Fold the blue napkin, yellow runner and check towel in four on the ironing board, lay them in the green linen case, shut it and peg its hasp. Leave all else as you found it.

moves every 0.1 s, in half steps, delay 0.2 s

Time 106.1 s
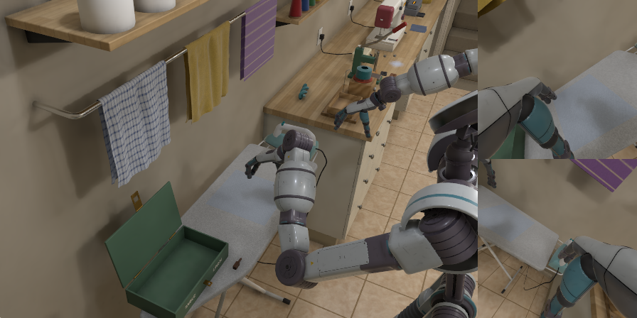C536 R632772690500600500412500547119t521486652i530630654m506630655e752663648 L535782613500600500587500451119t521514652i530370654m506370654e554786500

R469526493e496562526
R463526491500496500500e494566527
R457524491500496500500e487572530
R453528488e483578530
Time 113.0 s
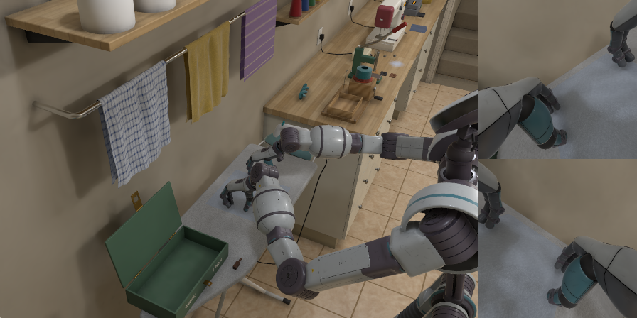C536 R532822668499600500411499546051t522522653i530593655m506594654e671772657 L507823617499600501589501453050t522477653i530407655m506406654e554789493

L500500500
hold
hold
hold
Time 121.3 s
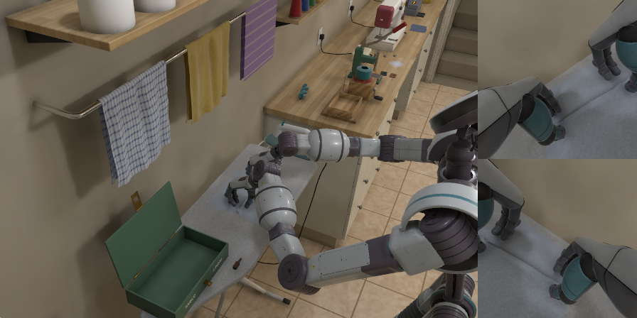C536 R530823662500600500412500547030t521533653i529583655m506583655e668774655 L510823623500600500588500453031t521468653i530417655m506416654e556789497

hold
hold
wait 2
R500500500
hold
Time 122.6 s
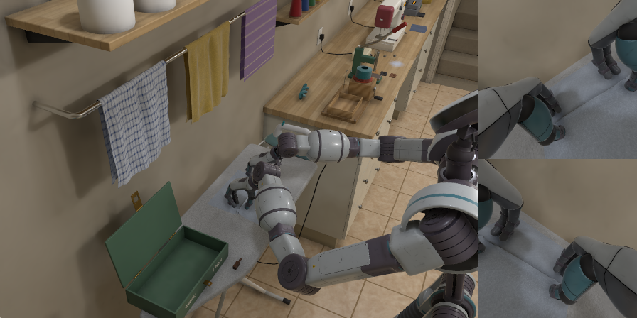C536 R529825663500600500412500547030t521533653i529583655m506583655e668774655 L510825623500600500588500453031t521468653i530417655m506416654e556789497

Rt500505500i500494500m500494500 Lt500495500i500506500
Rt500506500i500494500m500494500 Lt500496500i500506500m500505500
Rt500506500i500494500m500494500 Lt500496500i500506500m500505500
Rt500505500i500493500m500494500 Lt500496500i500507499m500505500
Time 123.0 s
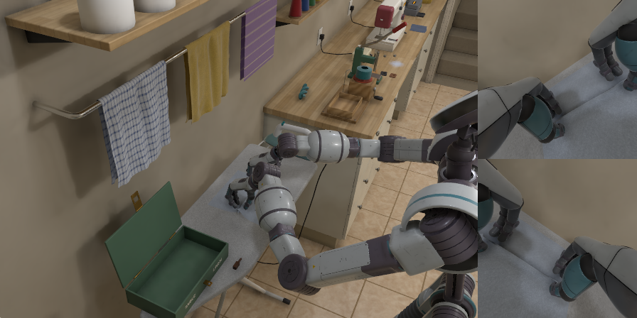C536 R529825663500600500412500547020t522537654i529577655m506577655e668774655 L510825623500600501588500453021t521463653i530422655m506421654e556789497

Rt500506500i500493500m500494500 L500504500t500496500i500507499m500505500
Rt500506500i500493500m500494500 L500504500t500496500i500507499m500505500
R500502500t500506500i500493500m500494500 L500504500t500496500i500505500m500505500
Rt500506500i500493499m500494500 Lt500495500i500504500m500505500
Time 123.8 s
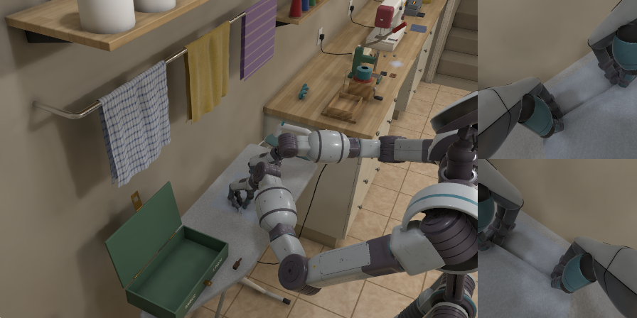C536 R530825662500600500412500547000t522548655i530563655m506562655e668774655 L510825622501600500588500453001t521455654i530435655m506434655e556789497

Rt503526490i499483493m501493496 Lt500491499
Rt503528488i498482492m501493496 Lt501490497i500506498m500502499
R498504501t504527489 Lt502480494i499512496m500504498
Lt503471489i499517493m500507496
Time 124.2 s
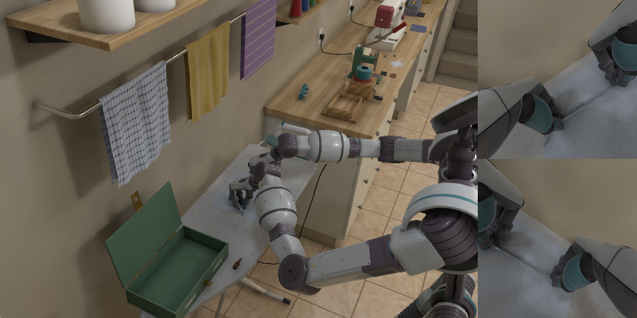C536 R530825662500600500412500547000t521551654i531562655m506559654e668774655 L510825623501600501588500453000t521454655i530437655m506439655e556789497

Ri493489495 L498504501t503468488i499519492
hold
R499504502 L496502499
Ri495486494
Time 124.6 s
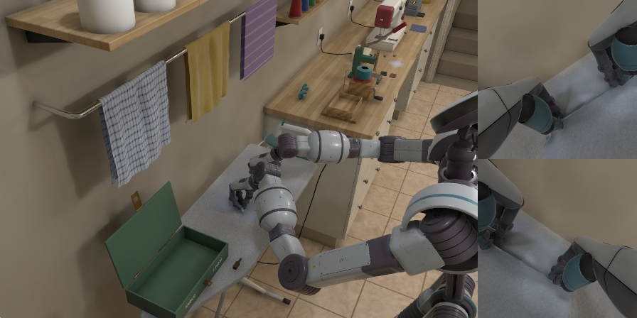C536 R530826662500600500412500547000t520555652i534558654m506561654e668774655 L510825623501600501588500453000t520453654i528436655m505440654e556789497

L498504499
Ri497485493
R499506502t507522491
hold
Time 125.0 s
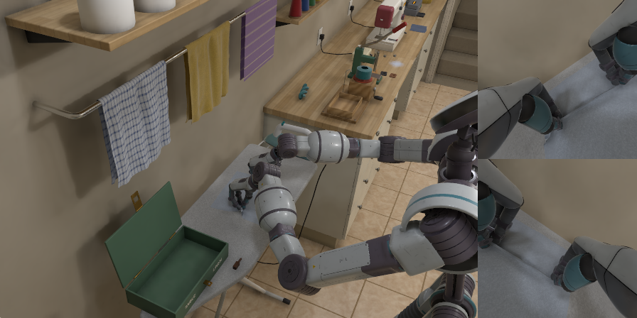C536 R529825662500600500412500547000t517555652i529560654m505562654e668774655 L510825622500600500588500453000t519452654i526436655m505440654e556789497

L500506500
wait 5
L498504501
hold
hold
hold
R500490500 L500490500
R500474500 L500476500
R498460501 L498462501
R500462500 L500464500
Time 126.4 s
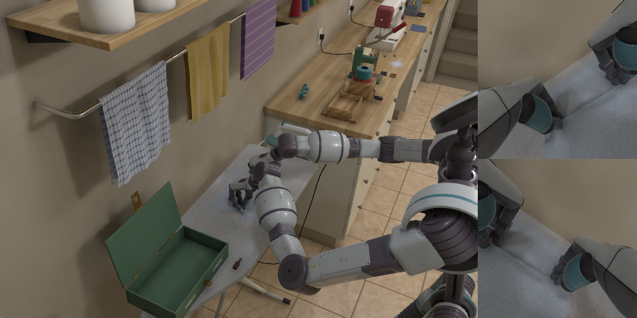C536 R530825662500600500412500547000t518555652i530560654m505562654e668774655 L510825622501600500588500453000t519453654i526436655m505440654e556789497

R501478498 L502480501
L500494500
Rt504497501i499504500m500502500
hold
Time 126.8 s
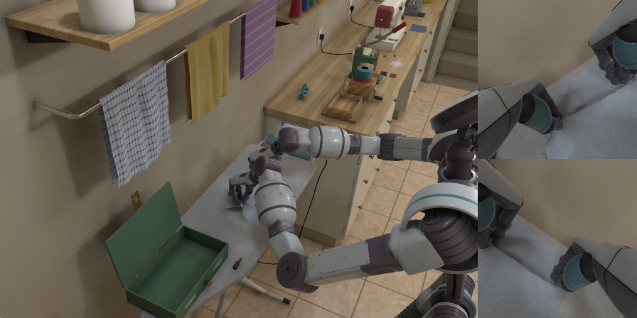C536 R529818663500600501412500547000t518555652i530560654m505562654e668772656 L510818622500600501588500453000t519453654i526436655m505440654e555787498

Ri499503500
Rt504506498i499495498m501498499 L502500501
Rt504504498i500496499m500498499
Rt503500500i501499500m499500500
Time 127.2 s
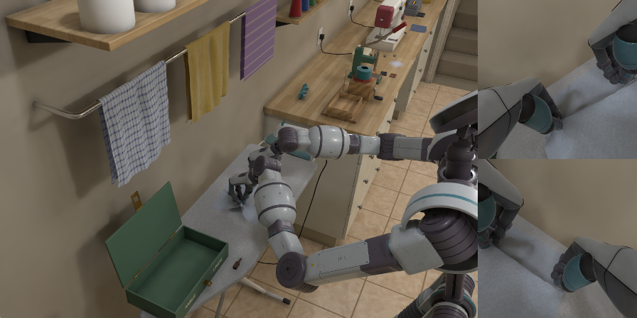C536 R529818663500600500412500547000t518555652i530563654m505564654e667772656 L510818623500600500588500453000t519453654i526436655m505440654e555787498

Rt502497500i501501500m499501500
hold
Rt502498500
Rt502498500i501502501m500501501
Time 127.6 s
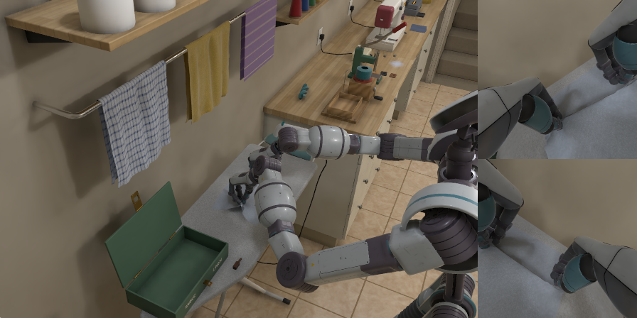C536 R529818662500600500412500547000t518555652i531563654m505564654e668772656 L510818623500600500588500453000t519453654i526436655m505440654e555787498

R501502502t502490501i502510502m500509501
R503502503t501478501i503524503m499517501
R505502506t501473501i500521501m501518500
R505502506i499517500m501518500
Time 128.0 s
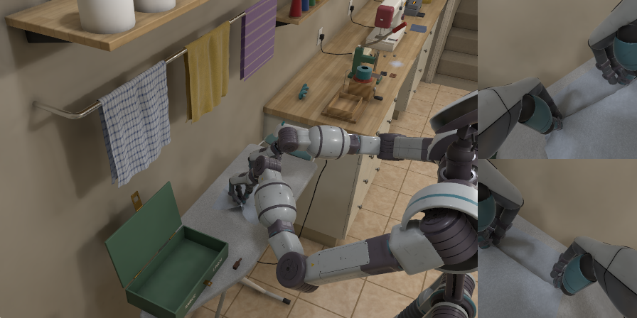C536 R529818663500600500412500547000t519551652i532567655m504567655e668772656 L510818623500600500588500453000t519453654i526436655m505440654e555787498

R505502506t501491500i497508498
R505502504i498504499
R503502503500498500500i499501499m500501500
R503502503
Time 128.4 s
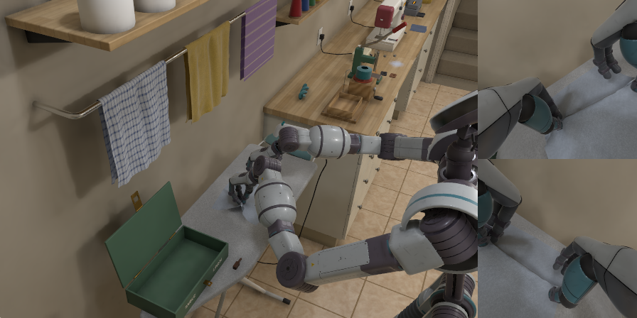C536 R530818664500600500412500547044t520525653i532590656m505589655e668772656 L510818623500600500588500453000t519453654i526436655m505440654e555787498

R503504505
R503508505t501501501i499499500
R503512503499500502500
R502516501m501500499
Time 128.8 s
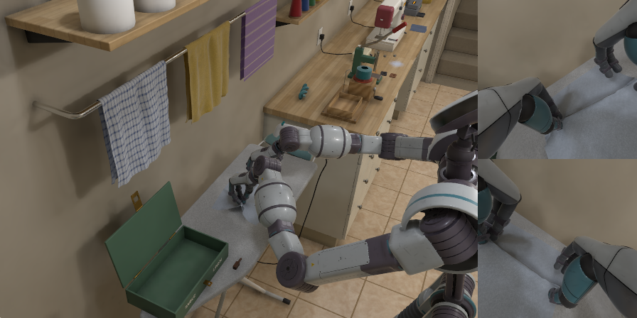C536 R531819664500600500411500546046t521525652i531591655m505591655e669772657 L510818623500600500588500453000t519453654i526436655m505440654e555787498

R502518501
R502520501
R500518500501500502500
R500512500
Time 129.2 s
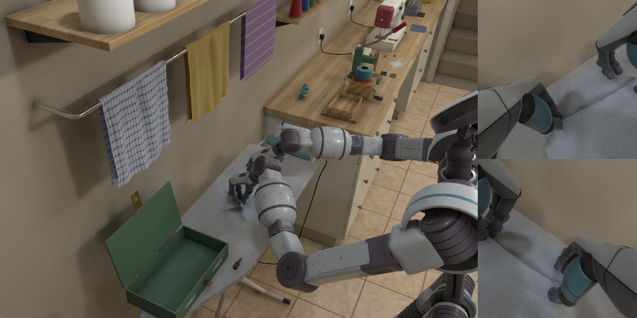C536 R531822665499600500411499546044t521526653i530590655m506590654e670773656 L510818623500600500588500453000t519453654i526436655m505440654e555787498

R500506500
hold
hold
hold
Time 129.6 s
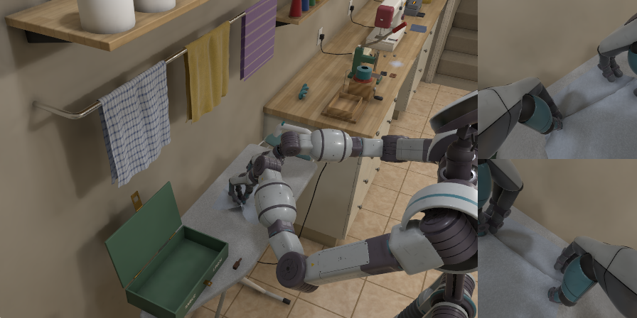C536 R531824665498600501411498546044t521526653i530590655m506591654e671774656 L510818623500600500588500453000t519453654i526436655m505440654e555787498

R501502498
R501504498501502502500
R500508500
R500508500
R500508500
R500510500
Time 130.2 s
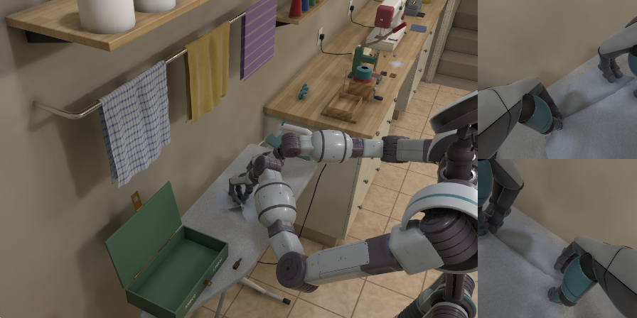C536 R531825665497600501412497547044t521526653i530590655m506591654e672775655 L510818623500600500588500453000t519453654i526436655m505440654e555787498

hold
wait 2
Rt500501500i500498500
R498508501t500504500i500494500m500496501
R495508503t500505500i500493500
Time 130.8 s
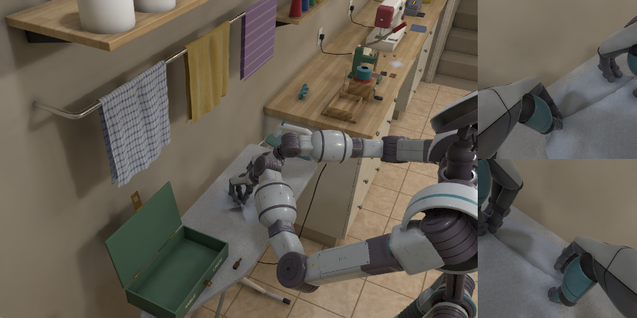C536 R531825665497600501412497547044t521526653i530590655m506591654e671775655 L510818622500600500588500453000t519453654i526436655m505440654e555787498

R494508505i500493500m500495500
R494508505t500506500i500493500m500494500
R492508506t500507500i500493500m500494500
R492508506t500508500i500493500m500494500
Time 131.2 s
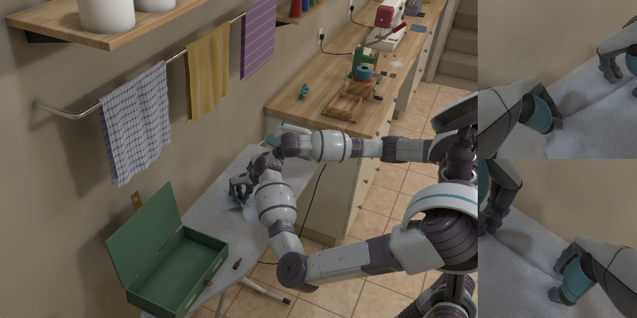C536 R531825665498600501412498547037t521526654i530582655m506586655e671775655 L510818622500600500588500453000t519453654i526436655m505440654e555787498

R492508506t501509499i500493499m500494499
R493508504t501510499i500493499m500494499
R493508504499500498500i500494500m500495500
R494508505497500491500t500508499i500495500m500496500
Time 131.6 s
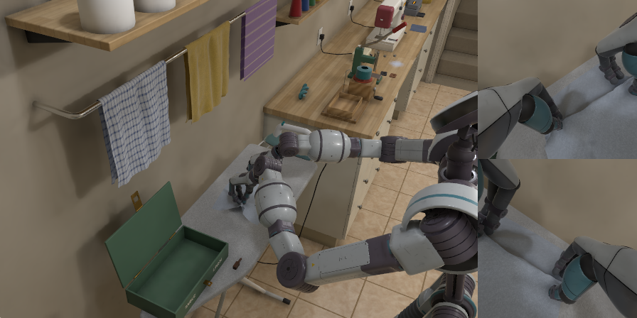C536 R530825666498600501412498547025t521530654i530573655m506578654e669775655 L510818622500600500588500453000t519453654i526436655m505440654e555787498

R497506503497500491500t500507499i500495500m500496500
R502506501497500495500t500506500i500494500m500495500
R507508496t500504500i500494500m500495500
R510508495t500504500i500494499m500495500
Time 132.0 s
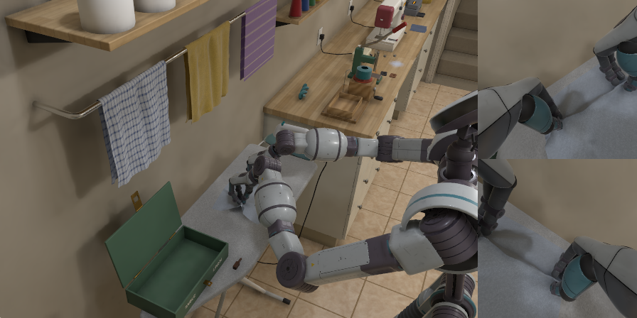C536 R529825666503600498412503547010t521539653i530567655m506572654e666774655 L510818623500600500588500453000t519453654i526436655m505440654e555787498

R510510495t500505500m500495500
R507508496t500505500m500495500
R507508498t500505500m500495500
R507508496t500506500m500495500
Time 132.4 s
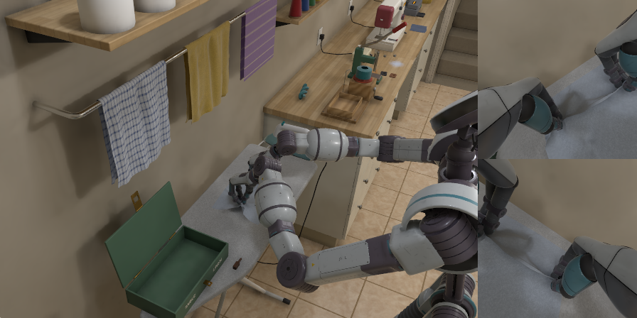C536 R530825665502600498412503547000t521544653i530562655m506566654e667774655 L510818622500600500588500453000t519453654i526436655m505440654e555787498

R507508496502498501500t501508498i500493498m500498499
R507510498503498503500t502517494i499486495m500495497
R504510499503500505500t503525490i498480492m500493496
Rt503526490
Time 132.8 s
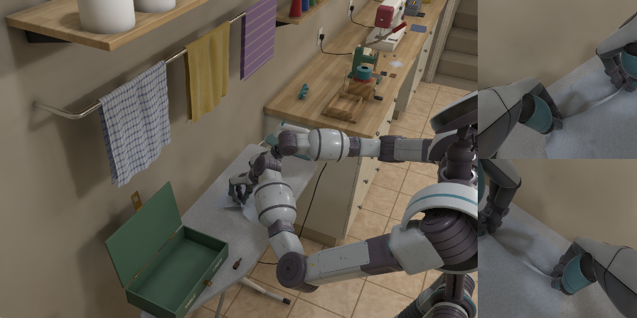C536 R531825665502600499411502546000t521547654i530564655m506562654e668774655 L510818622500600500588500453000t519453654i526436655m505440654e555787498

hold
hold
hold
hold
R499490502
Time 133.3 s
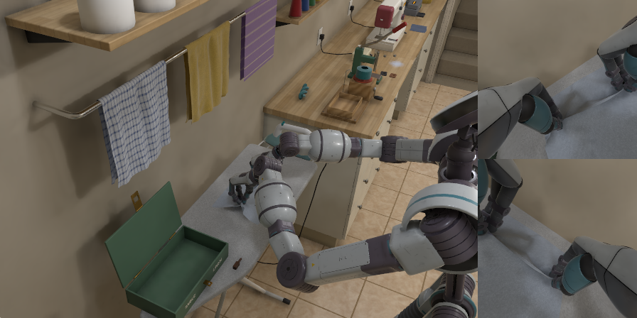C536 R531825665500600500412500547000t521548653i534561655m505560653e670775655 L510818622500600500588500453000t519453654i526436655m505440654e555787498

R499478502
R499466502
R501468498
R501480498
hold
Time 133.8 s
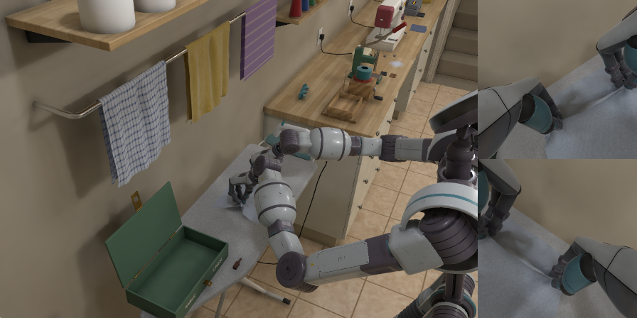C536 R531821665500600500412500547000t521548653i534561655m505560653e670773656 L510818623500600500588500453000t519453654i526436655m505440654e555787498

hold
hold
hold
hold
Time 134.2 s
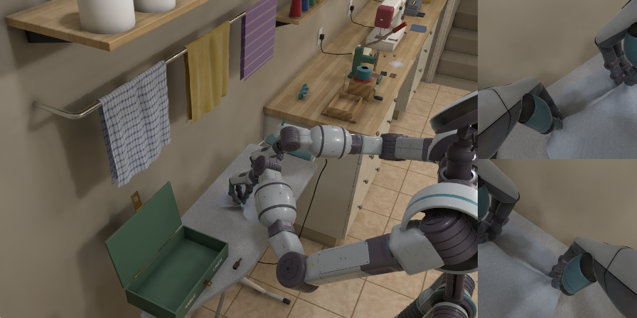C536 R531819665500600500412500547000t521548653i534561655m505560653e670773656 L510818623500600500588500453000t519453654i526436655m505440654e555787498

hold
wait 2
R500484500 L498486501501500502500
R498464501501500502500 L498468501
R495444503503500505500 L497448503503500505500
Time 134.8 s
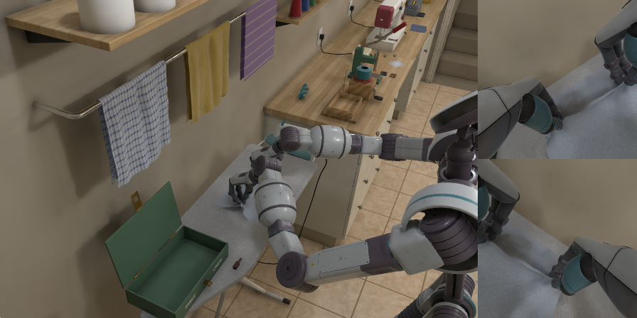C536 R531819665500600500412500547000t521548653i534561655m505560653e670773656 L510818623500600500588500453000t519453654i526436655m505440654e555787498

R496442501504502507500 L497442503502500507500
R493440502504502507500 L494442505502502507500
R488440505504500507500 L489444507504500507500
R478446510504500507500e489482507 L480450513505500510500e484478506
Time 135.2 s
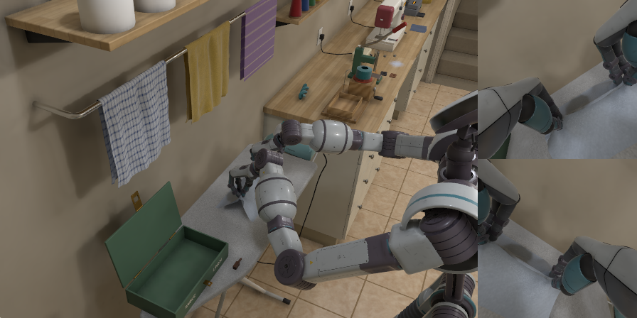C536 R530807665496600502412495547000t521548653i534561655m505560653e670770658 L509807623496600502588505453000t519453654i526436655m505440654e553785499

R469456514505500510500e486486504 L470456516505500512500
R458466521506500514500 L458466521506500514500
R449474524507500517500 L453474526508500515500
R443478529509500517500 L446480528509500517500
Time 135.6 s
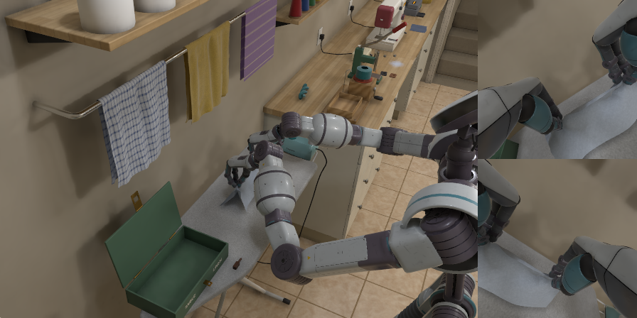C536 R526797667490599505412489547000t521548653i534561655m505560653e668767659 L505798626490599505588512453000t519453654i526436655m505440654e550780500

R441480528511498518500 L443480529511498518500
R450484527509498517500 L451486525510498516500
R463490520506500514500 L463492518507500512500
R480494511 L480496511
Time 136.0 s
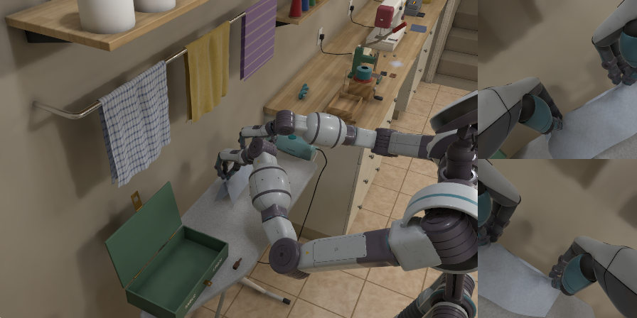C536 R513792674478597512414475545000t521548653i534561655m505560653e662768657 L492792632477597512586526455000t519453654i526436655m505440654e549777503

hold
L502498501501500502500
hold
hold
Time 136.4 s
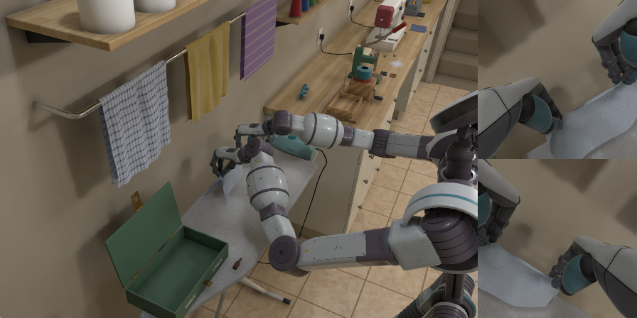C536 R509791676473595514416470545000t521548653i534561655m505560653e659768656 L488791634474595514584530455000t519453654i526436655m505440654e548776505

hold
hold
hold
hold
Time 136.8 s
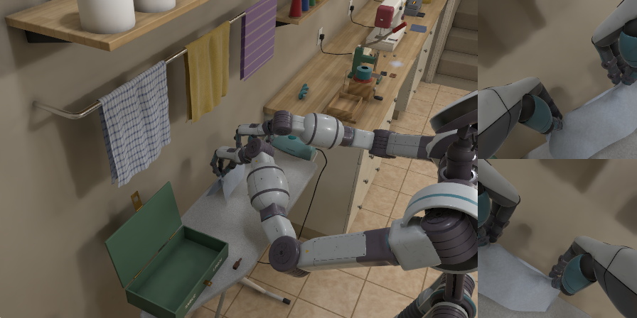C536 R509791676473595514416470545000t521548653i534561655m505560653e659768656 L489791634473595514584531455000t519453654i526436655m505440654e548776504

hold
hold
hold
hold
